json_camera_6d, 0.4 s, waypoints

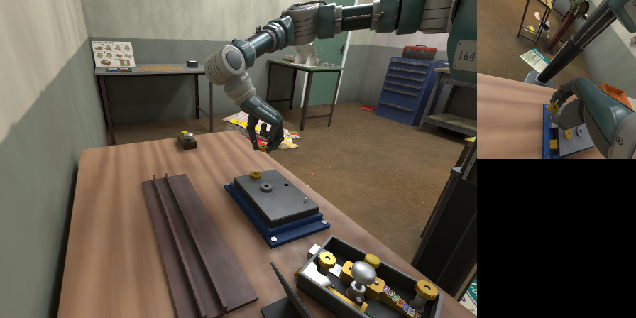R 64 -35 671, -5 90 44, 100 4 2, 16, tips 15 30 124, 25 61 125, 6 61 125, -10 42 56, -22 42 51. Base. Camera 361, 4 -89 -45
{"arm": {"position": [0.064, -0.035, 0.671], "rotation": [0.000, -0.440, 0.898, 0.999, 0.040, 0.020], "gripper": 0.016, "thumb": [0.015, 0.030, 0.124], "index": [0.025, 0.061, 0.125], "middle": [0.006, 0.061, 0.125], "ring": [-0.010, 0.042, 0.056], "little": [-0.022, 0.042, 0.051]}, "base": [0.000, 0.000, 0.000]}

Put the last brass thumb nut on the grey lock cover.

{"arm": {"position": [0.096, -0.003, 0.605], "rotation": [-0.515, -0.402, 0.757, 0.856, -0.196, 0.478], "gripper": 0.001, "thumb": [0.018, 0.047, 0.119], "index": [0.022, 0.051, 0.122], "middle": [0.005, 0.053, 0.122], "ring": [-0.010, 0.043, 0.056], "little": [-0.021, 0.042, 0.051]}, "base": [0.000, 0.000, 0.000]}
